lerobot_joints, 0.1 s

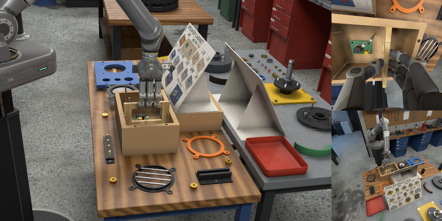R joints -86 50 -34 105 18 46 66, 355 426 969, 7 -12 -99, 75 -65 13, 6, tips 0 -18 175, 30 12 178, 0 11 178, -30 11 178. Torso joints 917. Base. Camera 1244 -690 1694, -51 72 -47, 80 60 5
{"j1.pos": -85.6, "j2.pos": 49.5, "j3.pos": -34.0, "j4.pos": 104.6, "j5.pos": 17.5, "j6.pos": 46.4, "j7.pos": 65.7, "grip.pos": 4, "thumb_x.pos": 0.0, "thumb_y.pos": -18.1, "thumb_z.pos": 175.3, "index_x.pos": 30.3, "index_y.pos": 11.6, "index_z.pos": 177.6, "middle_x.pos": 0.0, "middle_y.pos": 11.3, "middle_z.pos": 177.9, "ring_x.pos": -30.3, "ring_y.pos": 10.6, "ring_z.pos": 178.0, "t1.pos": 917.1, "forward.pos": 0.0, "left.pos": 0.0, "turn_left.pos": 0.0}

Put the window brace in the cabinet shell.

{"j1.pos": -83.9, "j2.pos": 52.9, "j3.pos": -31.7, "j4.pos": 104.0, "j5.pos": 20.6, "j6.pos": 42.4, "j7.pos": 65.8, "grip.pos": 0, "thumb_x.pos": 0.0, "thumb_y.pos": 4.7, "thumb_z.pos": 165.0, "index_x.pos": 30.3, "index_y.pos": 0.8, "index_z.pos": 173.2, "middle_x.pos": 0.0, "middle_y.pos": 0.0, "middle_z.pos": 173.5, "ring_x.pos": -30.3, "ring_y.pos": -4.0, "ring_z.pos": 171.3, "t1.pos": 917.2, "forward.pos": 0.0, "left.pos": 0.0, "turn_left.pos": 0.0}
